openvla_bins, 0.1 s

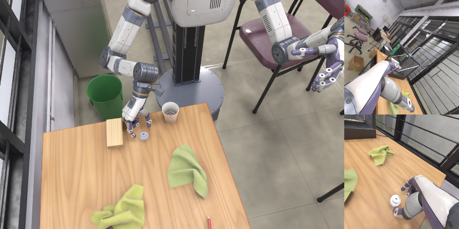R -118 58 1051, 24 73 64, -77 54 -34, 35, tips 15 13 125, 15 81 125, 6 44 74, -10 40 66, -21 39 59. L 367 -132 752, -96 27 -4, -24 -78 58, 96, tips 15 12 123, 21 -106 124, 4 -106 125, -13 -107 122, -28 -104 102. Base. Camera 1712, -1 -53 -85

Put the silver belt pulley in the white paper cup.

129 132 131 128 128 128 91 128 128 128 128 128 128 128 128 128 128 128 128 128 128 128 128 128 128 128 128 128 255 128 128 128 128 128 128 128 128 128 128 128 128 128 128 128 128 128 128
